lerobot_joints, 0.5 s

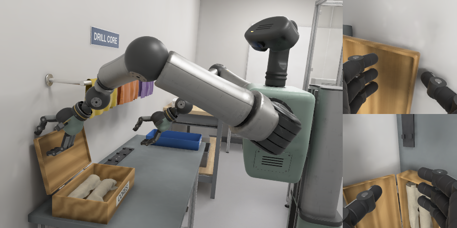R joints 120 55 -117 137 -65 -39 -16, 560 -225 206, 77 2 -64, -64 -3 -77, 50, tips 0 -35 145, 23 33 147, 0 33 147, -23 33 147. L joints 119 24 -120 90 -55 -18 -21, 759 155 247, 73 6 -68, 68 6 73, 60, tips 0 39 145, 23 -38 147, 0 -39 146, -23 -39 146. Torso joints 695. Base. Camera 161 1002 534, 21 -96 -17, -97 -23 7
{"right_j1.pos": 120.2, "right_j2.pos": 54.8, "right_j3.pos": -116.7, "right_j4.pos": 137.2, "right_j5.pos": -64.9, "right_j6.pos": -38.6, "right_j7.pos": -15.8, "right_grip.pos": 40, "right_thumb_x.pos": 0.0, "right_thumb_y.pos": -34.7, "right_thumb_z.pos": 145.0, "right_index_x.pos": 23.0, "right_index_y.pos": 33.3, "right_index_z.pos": 147.0, "right_middle_x.pos": 0.0, "right_middle_y.pos": 33.0, "right_middle_z.pos": 147.0, "right_ring_x.pos": -23.0, "right_ring_y.pos": 32.7, "right_ring_z.pos": 146.6, "left_j1.pos": 119.0, "left_j2.pos": 24.4, "left_j3.pos": -120.3, "left_j4.pos": 90.0, "left_j5.pos": -55.2, "left_j6.pos": -18.1, "left_j7.pos": -21.0, "left_grip.pos": 48, "left_thumb_x.pos": 0.0, "left_thumb_y.pos": 39.2, "left_thumb_z.pos": 144.8, "left_index_x.pos": 23.0, "left_index_y.pos": -38.4, "left_index_z.pos": 146.7, "left_middle_x.pos": 0.0, "left_middle_y.pos": -38.8, "left_middle_z.pos": 146.2, "left_ring_x.pos": -23.0, "left_ring_y.pos": -38.9, "left_ring_z.pos": 146.4, "t1.pos": 695.0, "forward.pos": 0.0, "left.pos": 0.0, "turn_left.pos": 0.0}

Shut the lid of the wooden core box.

{"right_j1.pos": 120.2, "right_j2.pos": 54.8, "right_j3.pos": -116.7, "right_j4.pos": 137.3, "right_j5.pos": -64.9, "right_j6.pos": -38.6, "right_j7.pos": -15.8, "right_grip.pos": 40, "right_thumb_x.pos": 0.0, "right_thumb_y.pos": -35.1, "right_thumb_z.pos": 144.2, "right_index_x.pos": 23.0, "right_index_y.pos": 33.3, "right_index_z.pos": 147.0, "right_middle_x.pos": 0.0, "right_middle_y.pos": 33.8, "right_middle_z.pos": 146.9, "right_ring_x.pos": -23.0, "right_ring_y.pos": 32.6, "right_ring_z.pos": 146.7, "left_j1.pos": 119.0, "left_j2.pos": 24.3, "left_j3.pos": -120.2, "left_j4.pos": 90.0, "left_j5.pos": -55.8, "left_j6.pos": -18.0, "left_j7.pos": -20.5, "left_grip.pos": 53, "left_thumb_x.pos": 0.0, "left_thumb_y.pos": 46.3, "left_thumb_z.pos": 145.2, "left_index_x.pos": 23.0, "left_index_y.pos": -38.4, "left_index_z.pos": 146.7, "left_middle_x.pos": 0.0, "left_middle_y.pos": -39.2, "left_middle_z.pos": 146.3, "left_ring_x.pos": -23.0, "left_ring_y.pos": -38.9, "left_ring_z.pos": 146.5, "t1.pos": 695.0, "forward.pos": 0.0, "left.pos": -0.1, "turn_left.pos": 0.0}
